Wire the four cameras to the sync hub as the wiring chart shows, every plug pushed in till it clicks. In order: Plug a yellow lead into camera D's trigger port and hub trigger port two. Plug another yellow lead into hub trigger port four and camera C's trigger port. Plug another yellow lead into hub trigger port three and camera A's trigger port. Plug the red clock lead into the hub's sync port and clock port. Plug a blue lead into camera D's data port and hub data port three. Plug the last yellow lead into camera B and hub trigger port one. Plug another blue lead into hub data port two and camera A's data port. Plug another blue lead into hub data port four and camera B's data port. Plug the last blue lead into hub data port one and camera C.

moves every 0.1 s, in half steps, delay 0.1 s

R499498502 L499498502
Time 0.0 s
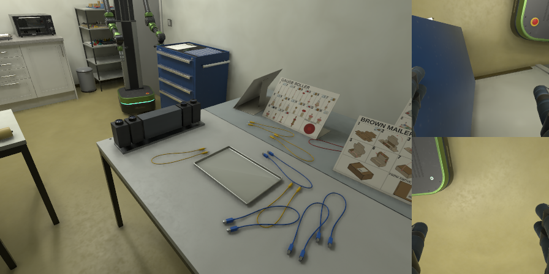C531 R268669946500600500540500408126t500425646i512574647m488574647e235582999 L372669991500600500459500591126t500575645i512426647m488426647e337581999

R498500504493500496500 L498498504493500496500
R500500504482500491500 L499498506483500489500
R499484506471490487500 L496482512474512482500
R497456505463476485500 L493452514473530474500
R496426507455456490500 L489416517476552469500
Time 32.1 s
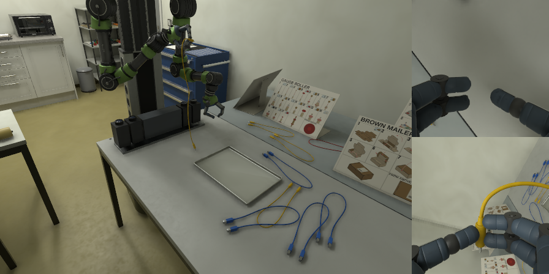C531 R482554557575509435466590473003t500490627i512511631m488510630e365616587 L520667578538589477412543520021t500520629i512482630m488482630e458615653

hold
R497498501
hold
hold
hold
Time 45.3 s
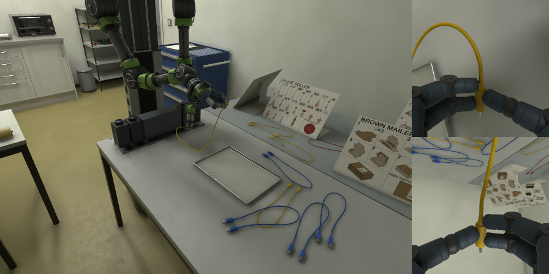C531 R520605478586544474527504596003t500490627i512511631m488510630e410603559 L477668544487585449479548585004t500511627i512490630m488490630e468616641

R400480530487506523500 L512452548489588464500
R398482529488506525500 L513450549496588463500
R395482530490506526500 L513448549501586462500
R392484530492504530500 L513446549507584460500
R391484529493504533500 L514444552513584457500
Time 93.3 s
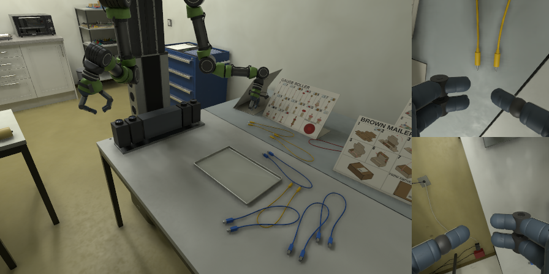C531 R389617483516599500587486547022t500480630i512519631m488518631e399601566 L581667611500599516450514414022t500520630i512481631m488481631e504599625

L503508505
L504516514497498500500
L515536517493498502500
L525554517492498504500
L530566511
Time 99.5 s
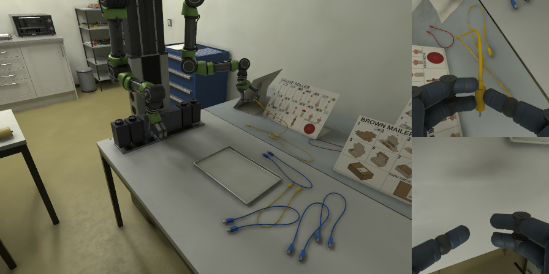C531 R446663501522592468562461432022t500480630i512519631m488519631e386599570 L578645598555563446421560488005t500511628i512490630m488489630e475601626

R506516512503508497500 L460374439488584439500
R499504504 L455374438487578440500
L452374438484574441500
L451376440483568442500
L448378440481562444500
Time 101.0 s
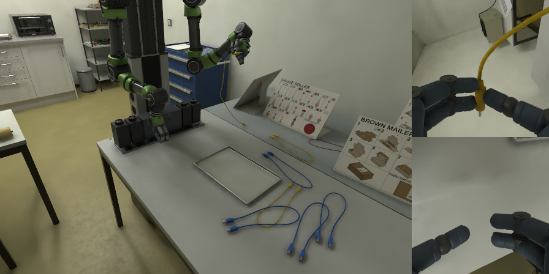C531 R448667504520592468555462426022t500480630i512519631m488519631e385599570 L537568553460505408539591489005t500511628i512490630m488489630e488601625

L398434432481554492500
L401440435482554493500
L401446438487552494500
L400452442488548496500
L404462447491542495500
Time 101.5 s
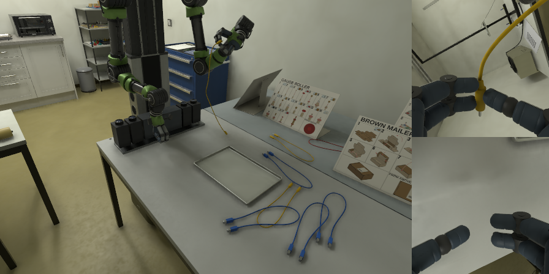C531 R448667504520592468555462426022t500480630i512519631m488519631e385599570 L512552537423498436534583456005t500511628i512490630m488489630e499599616

L409470454494536498500
L415478459497532497500
L422482463500528500500
L434486464500526500500
L444488467502522501500
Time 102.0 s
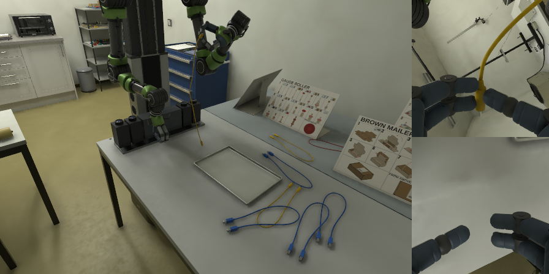C531 R448667504520592468555462426022t500480630i512519631m488519631e385599570 L493546528409498459523580445005t500511628i512490630m488489630e503596603

L455490473502518501500
L462494480502512501500
L476496488500508500500
hold
hold
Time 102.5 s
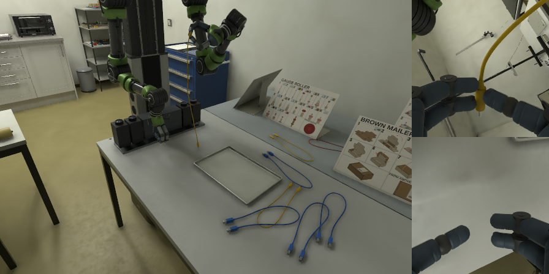C531 R448667504520592468555462426022t500480630i512519631m488519631e385599570 L481543521404498473514581443005t500511628i512490630m488489630e502594596

hold
hold
hold
hold
L499500504
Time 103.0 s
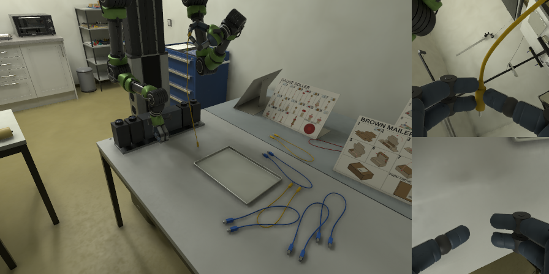C531 R448667504520592468555462426022t500480630i512519631m488519631e385599570 L481543521403498474514581443005t500511628i512490630m488489630e503594596

hold
hold
L500498503
hold
hold
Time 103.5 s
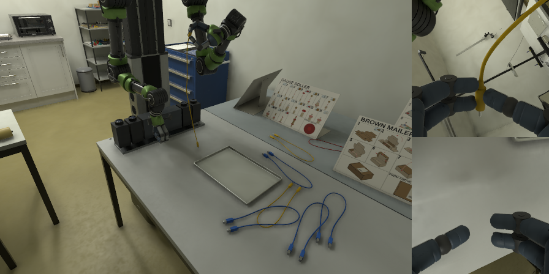C531 R448667504520592468555462426022t500480630i512519631m488519631e385599570 L481544521404498474514581443005t500511628i512490630m488489630e502594596

hold
hold
hold
hold
L507498516492500494500
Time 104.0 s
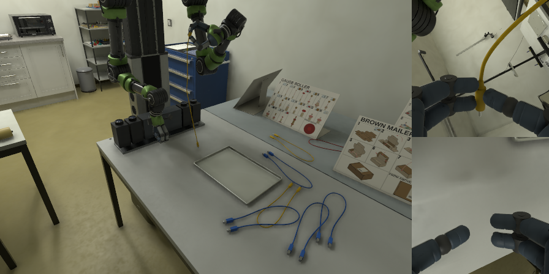C531 R448667504520592468555462426022t500480630i512519631m488519631e385599570 L482543521404498474514581443005t500511628i512490630m488489630e503594596

L520498532480502486500
L538500554466508475500
L553504568452516467500
L561510583442522458500
L568514591435526453500
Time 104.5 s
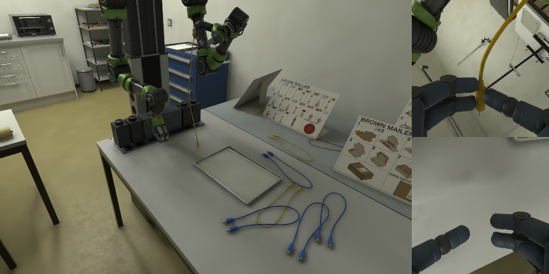C531 R448667504520592468555462426022t500480630i512519631m488519631e385599570 L486544527403504476520571432005t500511628i512490630m488489630e505594599

L575518595443518459500
L582522592454506468500
L587526589470490480500
L591528584481478492500
L595534577495468503500
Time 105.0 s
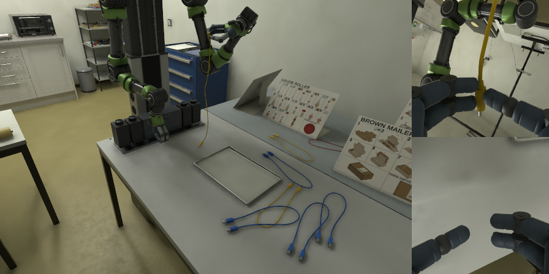C531 R448667504520592468555462426022t500480630i512519631m488519631e385599570 L505549548406526479528528408005t500511628i512490630m488489630e508596609

L597542571504460514500
L598550564509456520500
L597554561511452524500
L596556560514450521500
R500500503 L593558560516446518500
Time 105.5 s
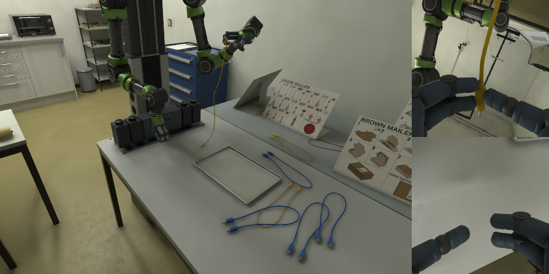C531 R448667504520592468555462426022t500480630i512519631m488519631e385599570 L527558563414518452551532420005t500511628i512490630m488489630e503599621

R511498514502500501500 L589562559520440514500
R527496527503500503500 L584568555524438512500
R549494545505500504500 L570584544528440513500
R570494560506500505500 L554598531530444517500
R592494574507502501500 L540612520529450521500
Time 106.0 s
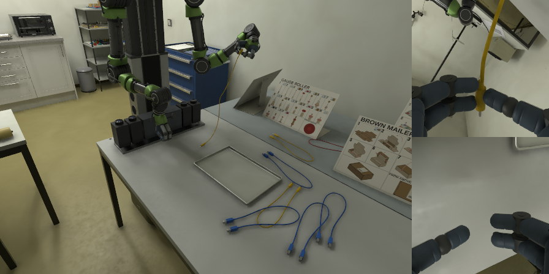C531 R452667508519593469556464425022t500480630i512519631m488519631e386600568 L547572575440519422575548454005t500511628i512490630m488489630e495600627

R607492587508502499500 L530620514525454526500
R614492595513504497500 L524624512520458532500
R617492597514504499500 L521624515514458540500
R610492592516504500500 L522624518506458546500
R603492586517502501500 L522620520500456551500
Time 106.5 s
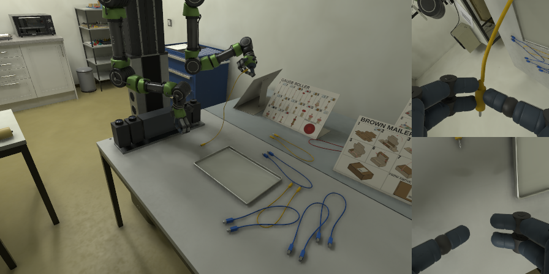C531 R475666527517595474554469422022t500480630i512519631m488519631e395601559 L555599578465524409571570491005t500511628i512490630m488489630e481601627

R587492576516502503500 L518612522497456552500
R573492562513500503500 L515600523495458547500
R556494548510500503500 L510582519496464540500
R542496537509500502500 L507564513496472530500
R525498523 L504538508498484519500
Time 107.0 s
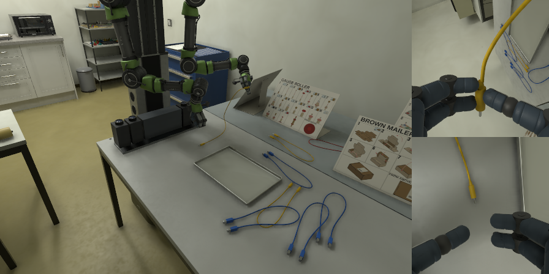C531 R493664542515597483554477419022t500480630i512519631m488519631e411600555 L560621582486513402543590506005t500511628i512490630m488489630e474600626

L499518504
R500498503
hold
hold
hold
hold
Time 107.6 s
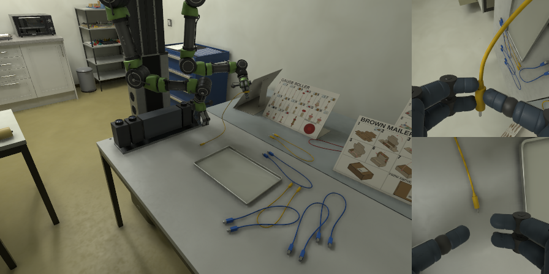C531 R497664546514598486554480418022t500480630i512519631m488519631e414600554 L561628583494510401532594508005t500511628i512490630m488489630e473600625

L496498499
R498500499
hold
hold
R497498500 L498498499
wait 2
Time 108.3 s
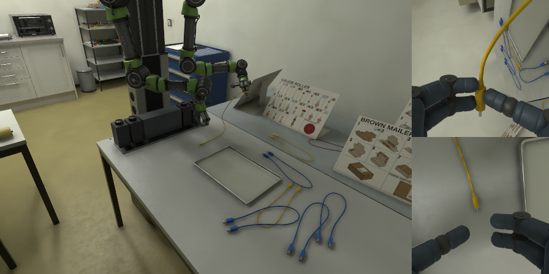C531 R497664545514598486554480418022t500480630i512519631m488519631e414600554 L561628583494510401532594508005t500511628i512490630m488489630e473600625

R499512502502498504500
R500526503502494507500
R503552500501492511500
R505570497501490514500
R507578495503490515500
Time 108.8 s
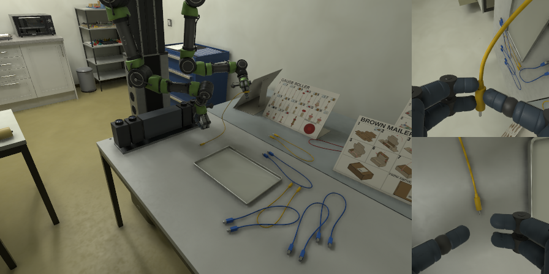C531 R498670546510599487558484420022t500480630i512519631m488519631e417599554 L561628583494510401532594508005t500511628i512490630m488489630e473600625

R507572495503490515500
R504560495503492513500
R503544497501494508500
R500526497501496506500
hold
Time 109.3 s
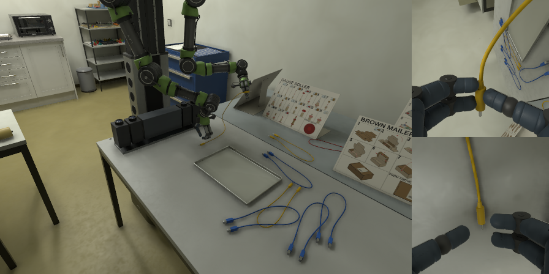C531 R499684544501599489564491423022t500480630i512519631m488519631e431595551 L561628583494510401532594508005t500511628i512490630m488489630e473600625

hold
hold
R496510502
R496524502 L497498500
R498538499
R500546497500500497500
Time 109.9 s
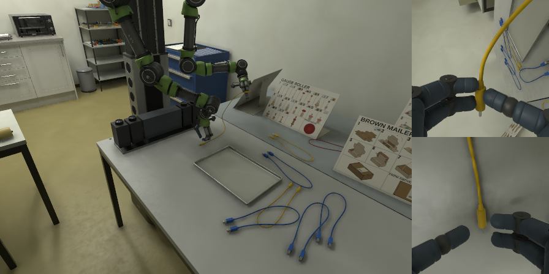C531 R499687544500599489564492424022t500480630i512519631m488519631e433594551 L561628583494510401532594508005t500511628i512490630m488489630e473600625

R501542496
R501532496
R501516496
R498506499
hold
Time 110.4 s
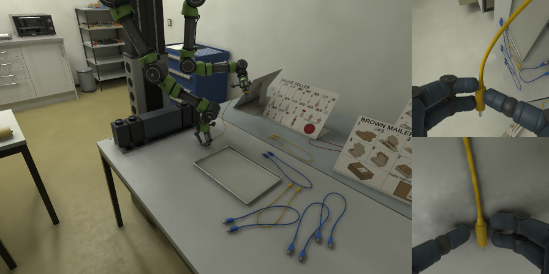C531 R500695544500599489564491424021t500481629i512519631m488519631e439591550 L561628583494510401532594508005t500511628i512490630m488489630e473600625

hold
hold
Rt500503501i500495500m500495500
hold
Rt500504501i500495500m500495500
Rt500503501i500495500m500495500
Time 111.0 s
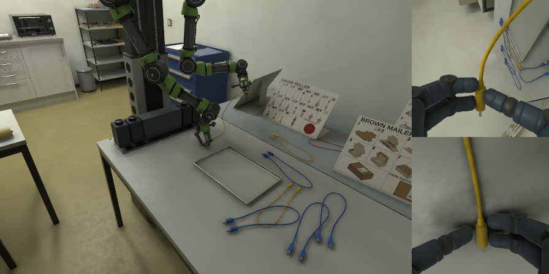C531 R500695544501599489564491424014t500484628i512515631m488515631e439591550 L561628583494510401532594508005t500511628i512490630m488489630e473600625

Rt500503501i500495500m500495500
Rt500503501i500495500m500495500
Rt500498501i500495500m500500499
Rt500499500i500499499m500499499
Rt500502499i500498498m500497498
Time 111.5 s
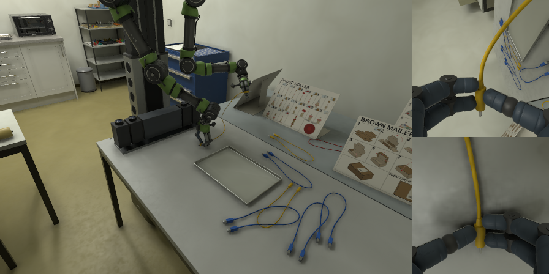C531 R500695544501599489564491424006t500487628i512510631m488511631e439591550 L561628583494510401532594508005t500511628i512490630m488489630e473600625

Rt500505498i500497498m500495498
Ri500497498
hold
Rt500504498i500496498
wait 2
R497484500502502501500
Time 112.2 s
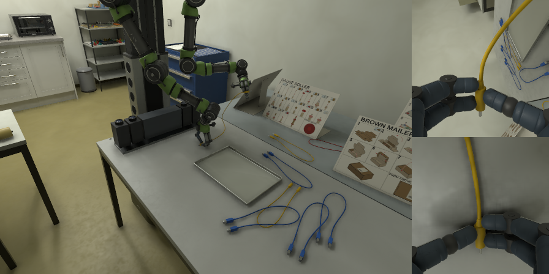C531 R500695544501599489564491424005t500488628i512510630m488510630e439591550 L561628583494510401532594508005t500511628i512490630m488489630e473600625

R499468502 L497498497
R497442500500498497500 L498498496504502498500
R490424500499486492500 L498494493509506495500
R479408491499464476500 L499484489527516483500
R465400479498444465500 L495474483544528471500
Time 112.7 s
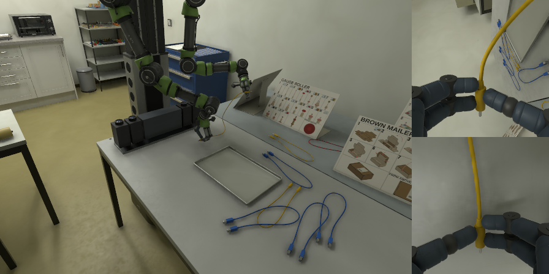C531 R499685544504599489567489427005t500488628i512510630m488510630e432595551 L561627582492514401534593510005t500511628i512490630m488489630e473600626

R453400472494428457500 L494466482559536463500
R447402467490420456500 L491460482564538459500
R441406465484414459500 L490456484565536458500
R437404464482412465500 L488454483562534458500
R431400462477410474500 L487452481560532458500t500497500i500502499m500503499
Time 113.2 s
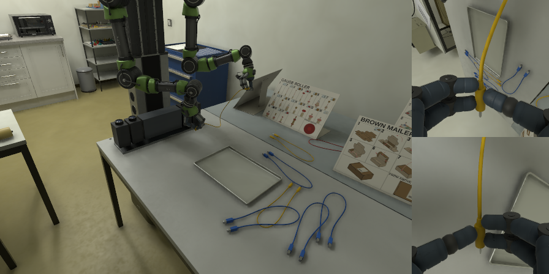C531 R490663537539592496588461474005t500488628i512510630m488510630e403601556 L560621579479559422564568535005t500511628i512490630m488489630e478601628

R426396461473408483500 L484450482560530458500
R423394461469410490500 L481450485556528460500t500497499
R421394461468414498500 L481448485552524462500m500503498
R425402465471424504500 L482454488543520466500
R433412469472434509500 L480458489537518471500
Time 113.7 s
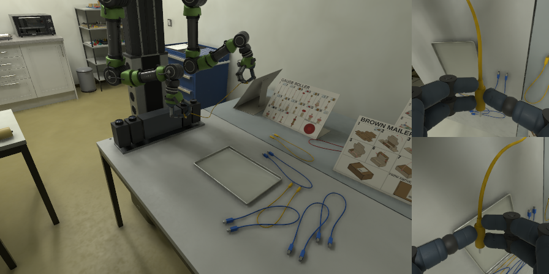C531 R474640529547588509579454541005t500488628i512510630m488510630e385600563 L557611575490591459588528540005t500511629i512489631m488489631e482601628

R443426475477446510500 L484466492530514476500
R454440481480458509500 L485472493522510482500
R472462487487474507500 L491484495514506489500
L496492499
hold
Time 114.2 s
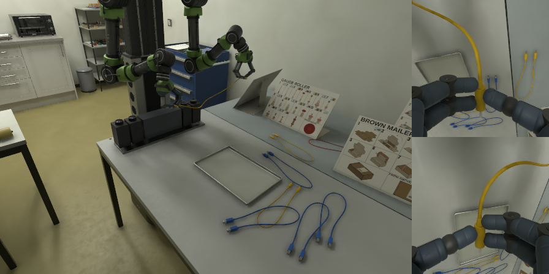C531 R464627524538592511562466571005t500488628i512510630m488510630e380599566 L554605574502597477593506535005t500511629i512489631m488489630e485601626

hold
hold
hold
hold
L497500503
hold
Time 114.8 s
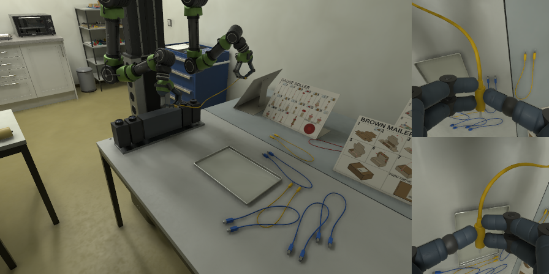C531 R464627524538592510561467572005t500488628i512510630m488510630e380599566 L554605574502597478594506535005t500511629i512489631m488489630e485601626

hold
hold
B498499500
B491498500
R497498503 B480496500
B470494501
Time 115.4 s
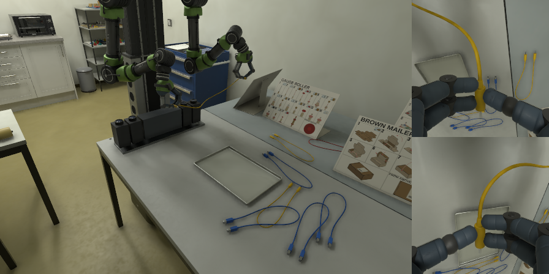C531 R463627524537592510562467572005t500488628i512510630m488510630e379599566 L553606575502598478594506535005t500511629i512489631m488489630e483601627

B460492501
B452490501
B445489500
B440487501
B436486501
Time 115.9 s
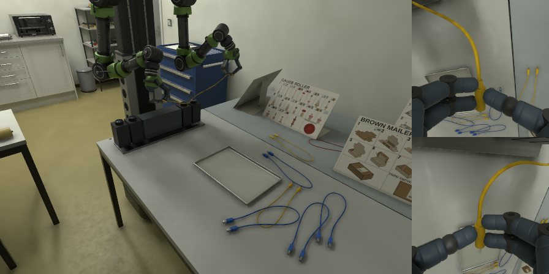C531 R445627539538592510561467572005t500488628i512510630m488510630e361599581 L535605590502597478593506535005t500511629i512489631m488489630e466601642

B433486501
B432486501
B433486501
B436487501
B440488501
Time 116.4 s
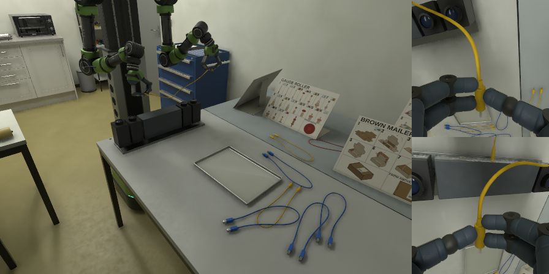C531 R417627562538592510561467572005t500488628i512510630m488510630e334599603 L507605613502597478593506535005t500511629i512489631m488489630e438601664

B446489501
B453490500
B462492500
B471494501
B481496501
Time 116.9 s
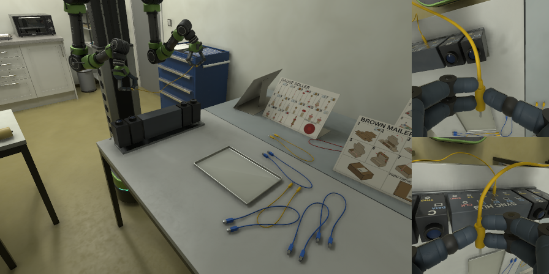C531 R395626580538592510561467572005t500488628i512510630m488510630e312599620 L485605631502597478593506536005t500511629i512489631m488489630e416601682

B491498500
hold
hold
hold
hold
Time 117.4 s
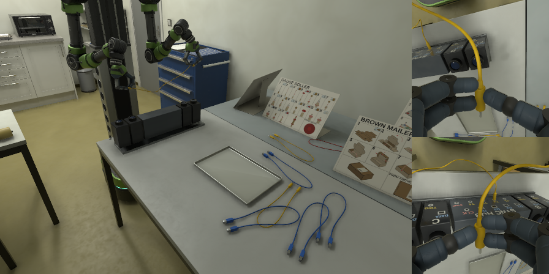C531 R392627583538592511561467572005t500488628i512510630m488510630e308599624 L482605634502597478593506536005t500511629i512489631m488489630e412601685

Li500503498m500502499
hold
hold
hold
hold
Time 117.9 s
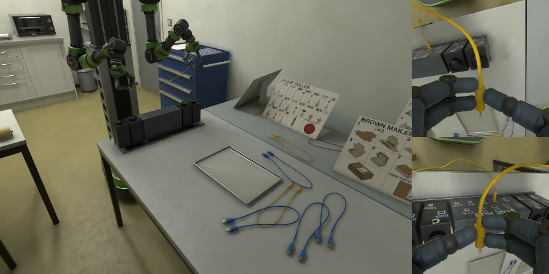C531 R392627583538592511561467572005t500488628i512510630m488510630e308599624 L482605634502597478593506536005t500511629i512489630m488489630e412601685

hold
hold
hold
hold
hold
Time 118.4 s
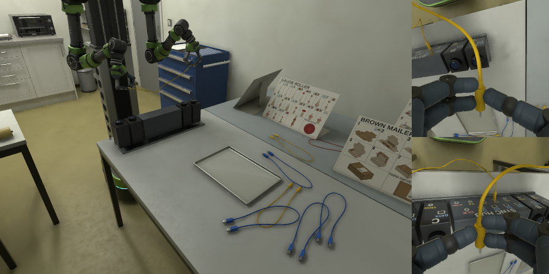C531 R392627583538592511561467572005t500488628i512510630m488510630e308599624 L482605634502597478593506536005t500511629i512489630m488489630e412601685

R491510498500500503500 L484512494502500504500
R487522494499500507500 L469526484502500510500
R478538489498502509500 L446542474503502515500
R470548486498502512500 L431552464503502518500
R463562482499502514500 L415566455506504521500
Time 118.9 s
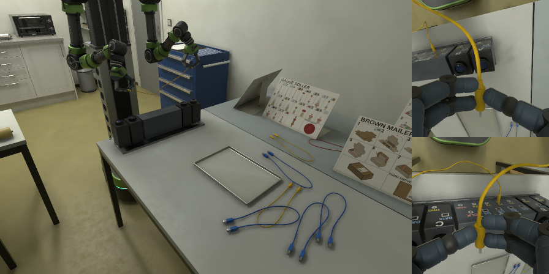C531 R390630582535593510562469572005t500488628i512510630m488510630e308599624 L477609631497598479593510536005t500511629i512489630m488489630e411601686

R460570480497502516500 L402576450508504522500
R458578481496502517500 L393584448509506523500t500496498i500504498m500503499
R460580482497502516500 L388586447509506523500t500496497i500505497
R464584483497504513500 L388588447508504522500t500495497m500504498
R474588484497504510500 L388588447505502519500
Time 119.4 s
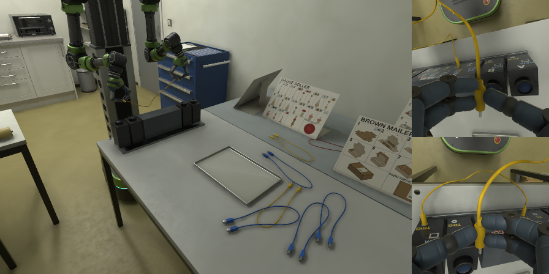C531 R382646577523597509566478571005t500488628i512510630m488510630e306598627 L456626620481597486591523533005t500511629i512489630m488489631e408601690

R484594484496506507500 L389590449503500518500m500505498
R495600481499506504500 L392588452503498515500
R505602475499506502500 L399582455501496511500
R511600471499504502500 L409574459500496510500
R518590468 L426560467499496507500
